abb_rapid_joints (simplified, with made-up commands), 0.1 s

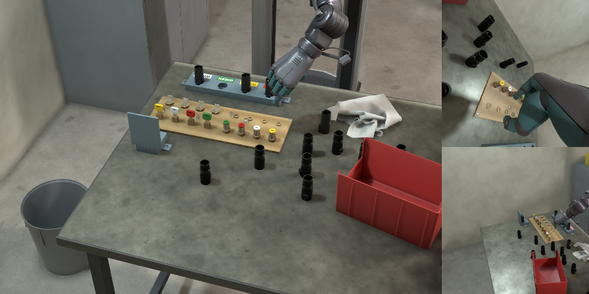R joints -20 79 153 -43 -67 47, 716 112 93, -13 -35 -93, 93 -36 0, 22, tips 15 19 122, 16 76 123, 7 36 86, -9 32 78, -18 32 70. Torso joints 676. Base. Camera 2140 437 1192, -71 -25 -66, -31 95 -3
MoveAbsJ [-19.7,78.8,153.5,-42.7,-66.5,46.7], v10, fine, tool0;
g_MoveTo 21.9;
Set_thumb [15.4,18.8,122.1];
Set_index [15.5,75.5,123.3];
Set_middle [6.6,35.9,86.3];
Set_ring [-8.5,31.6,78.3];
Set_little [-18.1,32.2,70.1];
Set_torso [675.6];
Set_base [0.0,0.0,0.0];

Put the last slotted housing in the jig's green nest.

MoveAbsJ [-24.1,79.5,205.9,-43.1,-80.9,61.5], v1500, fine, tool0;
Set_thumb [15.5,18.9,122.1];
Set_middle [5.7,35.7,86.3];
Set_ring [-8.5,31.5,77.9];
Set_little [-17.9,32.4,70.5];
Set_base [-0.1,0.0,0.0];
